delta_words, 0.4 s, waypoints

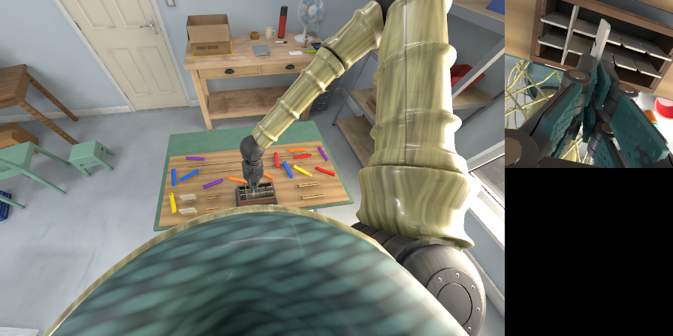R 3 668 350, 1 100 -9, 99 0 14, 2. Base. Head -15 57. Camera 848, 0 83 55, 100 0 0

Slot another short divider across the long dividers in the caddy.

R down 16 away 2 close 2 B500500500
